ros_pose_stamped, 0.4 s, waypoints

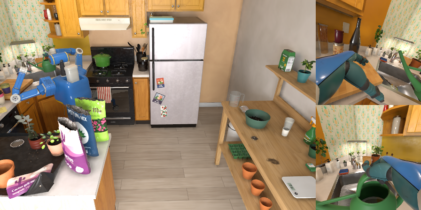R 535 -81 309, 58 41 -71, 71 -68 19, 0, tips 48 77 95, 20 42 80, 4 41 51. L 455 229 236, 44 -73 -53, -87 -48 -6, 96, tips 15 12 123, 21 -106 124, 4 -106 125. Base. Camera -2217 1427 1150, 49 -73 -48, -83 -56 0
right_pose: {position: {x: 0.5349, y: -0.0810, z: 0.3086}, orientation: {x: -0.835, y: -0.394, z: -0.378, w: 0.065}}
right_gripper: {position: 0.0000}
right_thumb: {thumb_x: 0.0480, thumb_y: 0.0768, thumb_z: 0.0954}
right_index: {index_x: 0.0201, index_y: 0.0419, index_z: 0.0805}
right_middle: {middle_x: 0.0045, middle_y: 0.0414, middle_z: 0.0511}
left_pose: {position: {x: 0.4552, y: 0.2285, z: 0.2359}, orientation: {x: 0.745, y: -0.457, z: 0.432, w: 0.225}}
left_gripper: {position: 0.0960}
left_thumb: {thumb_x: 0.0151, thumb_y: 0.0119, thumb_z: 0.1231}
left_index: {index_x: 0.0212, index_y: -0.1056, index_z: 0.1243}
left_middle: {middle_x: 0.0041, middle_y: -0.1062, middle_z: 0.1253}
base: {forward: 0.0000, left: 0.0000, turn_left: 0.000}

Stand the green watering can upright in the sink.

right_pose: {position: {x: 0.5342, y: -0.0814, z: 0.3099}, orientation: {x: -0.836, y: -0.394, z: -0.377, w: 0.066}}
right_thumb: {thumb_x: 0.0407, thumb_y: 0.0788, thumb_z: 0.0964}
right_index: {index_x: 0.0217, index_y: 0.0405, index_z: 0.0687}
right_middle: {middle_x: 0.0055, middle_y: 0.0440, middle_z: 0.0498}
left_pose: {position: {x: 0.4550, y: 0.2285, z: 0.2360}, orientation: {x: 0.745, y: -0.457, z: 0.432, w: 0.224}}
base: {forward: 0.0052, left: -0.0078, turn_left: -0.042}
